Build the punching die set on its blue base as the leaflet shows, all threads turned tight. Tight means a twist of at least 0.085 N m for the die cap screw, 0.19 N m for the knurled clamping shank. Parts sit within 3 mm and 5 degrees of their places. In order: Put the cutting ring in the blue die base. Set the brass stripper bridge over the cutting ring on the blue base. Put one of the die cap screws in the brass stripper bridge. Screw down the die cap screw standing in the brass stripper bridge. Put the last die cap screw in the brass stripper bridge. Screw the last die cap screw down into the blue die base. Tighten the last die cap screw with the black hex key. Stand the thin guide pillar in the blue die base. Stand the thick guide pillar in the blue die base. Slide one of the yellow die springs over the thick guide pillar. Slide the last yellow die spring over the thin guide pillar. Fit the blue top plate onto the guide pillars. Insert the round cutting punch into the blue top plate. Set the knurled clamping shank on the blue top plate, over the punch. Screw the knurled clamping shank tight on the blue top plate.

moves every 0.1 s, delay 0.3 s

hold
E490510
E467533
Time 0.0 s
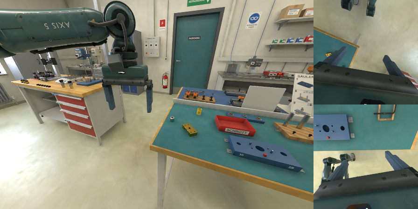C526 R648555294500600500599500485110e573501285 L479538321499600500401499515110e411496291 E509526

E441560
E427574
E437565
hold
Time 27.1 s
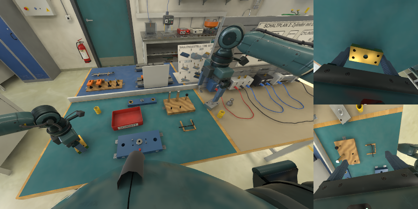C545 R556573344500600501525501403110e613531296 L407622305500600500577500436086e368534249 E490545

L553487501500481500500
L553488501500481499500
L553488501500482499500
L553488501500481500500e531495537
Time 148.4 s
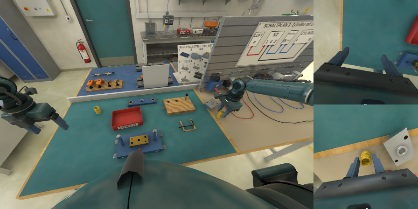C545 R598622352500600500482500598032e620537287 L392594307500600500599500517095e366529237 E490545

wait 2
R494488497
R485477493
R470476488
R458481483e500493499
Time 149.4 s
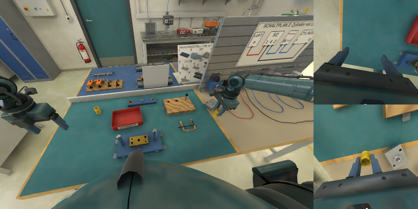C545 R584613347500600501482499598028e621535285 L392594307500600500599500517095e366530237 E490545

R450484480
R450484480e484490520
R451485480e481489522
R451485479e477490524
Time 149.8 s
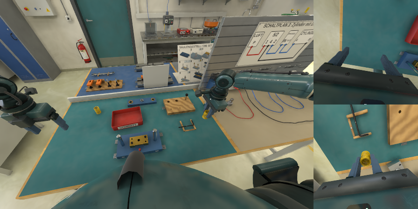C545 R563606338500600501482499598028e618533289 L392594307500600500599500517095e366529237 E490545

R452485479e475491524
R452484480e470487525
R450484479
R450484480
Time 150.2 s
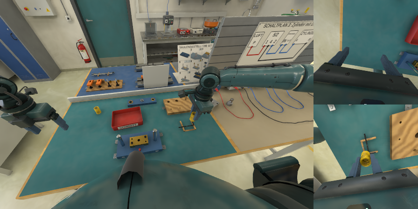C545 R543600329500600501482499598028e611529298 L392594307500600500599500517095e366529237 E490545

R452485480
R451485479
R451487479e454488519
R453490480e453490516
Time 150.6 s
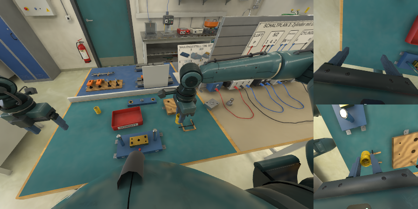C545 R522593321500600501482499598028e597523308 L392593307500600500599500517095e366529237 E490545

R462500484e461496512
R475508490e473501507
R487508495
hold
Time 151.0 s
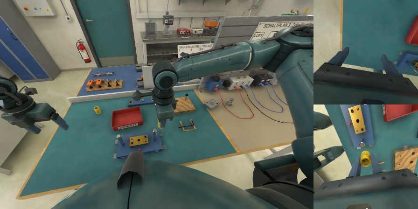C545 R502589312501600501482499598028e578519316 L392594307500600500599500517095e366529237 E490545

hold
hold
R501503500499500500500
R501505501
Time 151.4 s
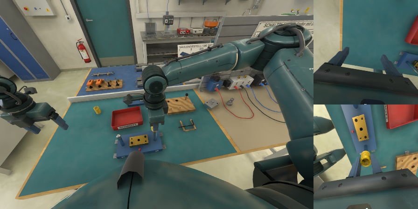C545 R497591310500600501482499598028e570519318 L392593307500600500599500517095e366529237 E490545

R501506501499500500500
R500507500
R500510500
R500514500
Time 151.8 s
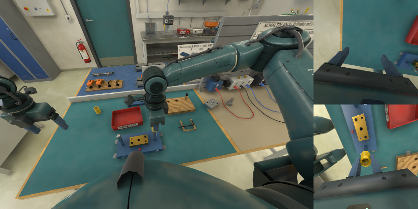C545 R498592311500600500482500598028e570520318 L392593307500600500599500517095e366529237 E490545

R500517500
R500518500
R500519500
R500520500
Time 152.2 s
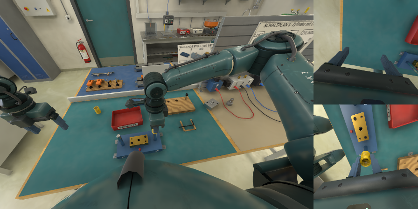C545 R498597311500600499482501598028e570522319 L392593307500600500599500517095e366529237 E490545

R500519500
R500519500
R500519500
R500519500
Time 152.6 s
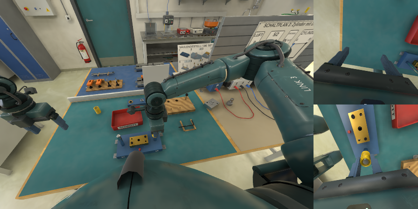C545 R498605311500600499482501598028e569527320 L392593307500600500599500517095e366529237 E490545

R500516500e495506501
R500512500
R500506501
hold
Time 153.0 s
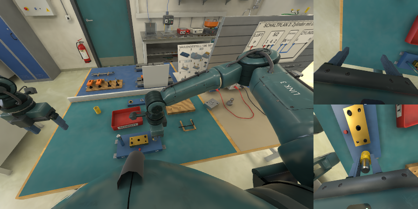C545 R498613310500600499482501598028e568532321 L392593307500600500599500517095e366529237 E490545

hold
R500501500500500500510
hold
R500501500
hold
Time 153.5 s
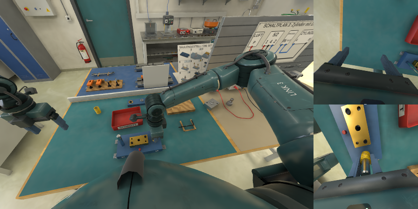C545 R498615311500600500482500598028e567533321 L392593307500600500599500517095e366529237 E490545

hold
hold
R500483500 L505507521500500500460
R501465500 L510515542500500500460
R505455504 L513519552500500500460
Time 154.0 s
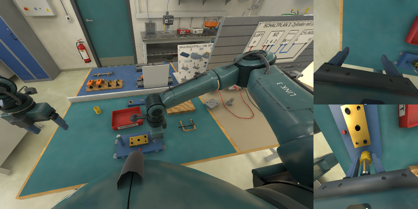C545 R498616311500600500482500598038e567533321 L392593307500600500599500517095e366529237 E490545

R512454506 L513519552501500500464
R526465511e531480489 L513518551e524502550
R539480516e542488485 L513519551e529505551
R548493521e548498481 L513519551
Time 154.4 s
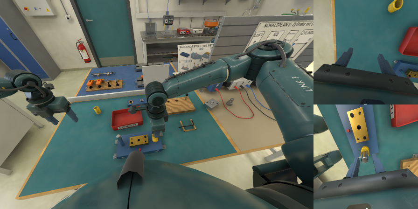C545 R499601311500600500482500598038e570527320 L396599323500600499599500517070e370528251 E490545

R552498523e550503477 L512519552
R553499524 L512518552
R553500524 L511518548500499500500
R553500524 L508512531
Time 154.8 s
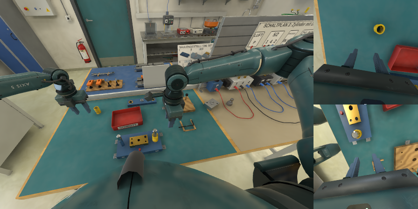C545 R516594319500600499482500598038e586522314 L401607344500600500599500517048e381531272 E490545

R553500524 L503504512
R553499523e530505472
R549499522e523503476
R532499515
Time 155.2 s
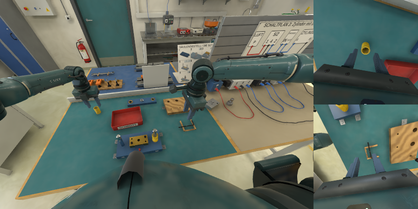C545 R538593328500600499482501598038e605525302 L405613360500600499598500518048e397538287 E490545

hold
R500500500
hold
L500500500
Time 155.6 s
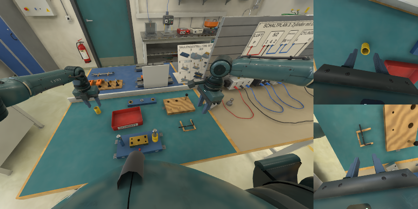C545 R554593336500600499482501598038e614527293 L405613360500600500598500518048e397539288 E490545

hold
L500503500
L499507501
L500512501501501501500
L500515501
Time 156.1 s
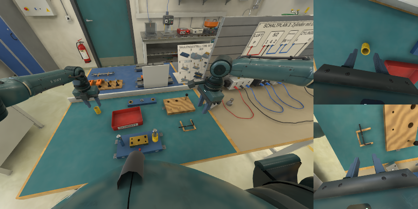C545 R554593336500600499482501598038e615527293 L405613360500600500598500518048e398539288 E490545

L500517500500500500500
L500516500
L500511500
L500505500
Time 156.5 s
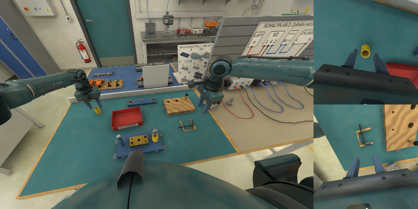C545 R554593336500600499482501598038e615527293 L405618361499600500599501517048e398541288 E490545

hold
hold
L500500500500500500460
L500500500500500500460
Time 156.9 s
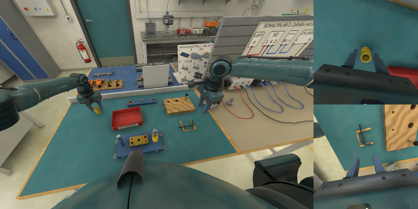C545 R554593336500600499482501598038e615527293 L405622361500600500598500517048e400544289 E490545

L500500500500500500460
L500500500500500500461
hold
hold
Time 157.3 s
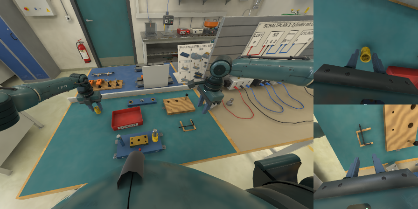C545 R554593336500600499482501598038e615527293 L405623361500600500598500517034e400544289 E490545

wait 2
L505487494
L512474487
L523469476
L533474466
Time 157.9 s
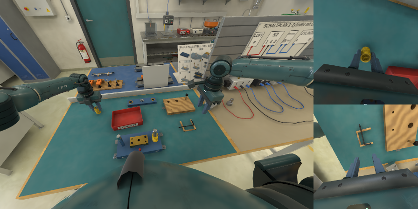C545 R554593336500600499482501598038e615527293 L405622360500600500598500517028e400544289 E490545

L537477460
L538477459
L538477460e490481488
L538477460e493479489
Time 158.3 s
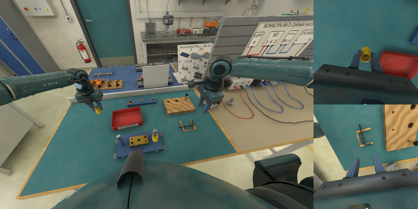C545 R554593336500600499482501598038e615527293 L416611350499600501599500517028e391534283 E490545

L538478460
L538478460
L538477460
L538477460
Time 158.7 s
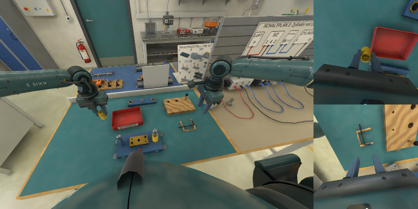C545 R554593336500600499482501598038e615527293 L431601333499600501598500517028e386526277 E490545

L539480460
L538485461
L530497468
L521507477
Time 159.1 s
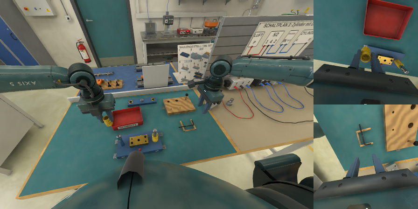C545 R554593336500600499482501598038e615527293 L447591316500600501598500517028e386519275 E490545

L511508489e506499506
L504503497
hold
hold
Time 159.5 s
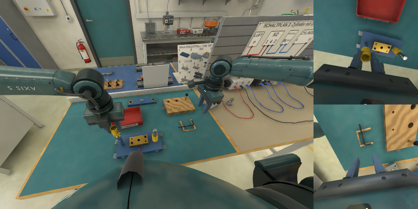C545 R554593336500600499482501598038e615527293 L458591304500600500598500517028e390517278 E490545

L499502501
L499503501
L499505500
L500507500
L500511500
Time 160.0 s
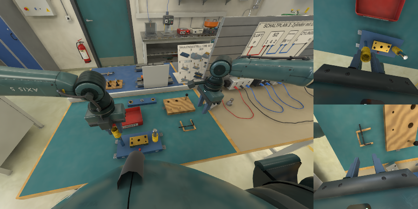C545 R554594336500600499482501598038e615527293 L459592304500600500598500517028e390516279 E490545

L500514501
L500516500
L500518500
L500519500
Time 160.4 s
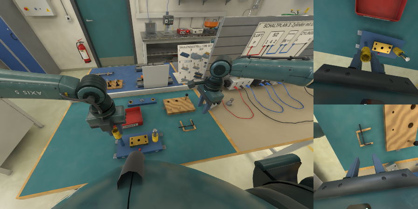C545 R554594336500600499482501598038e615527293 L459595304500600500598500517028e390518280 E490545

L500519500
L500520500
L500519500
L500519500
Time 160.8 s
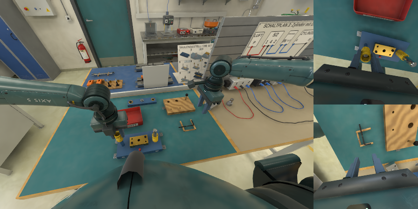C545 R554593336500600499482501598038e615527293 L459602304500600500598500517028e391522281 E490545

L500519500e503507504
L500516500
L500512500
hold
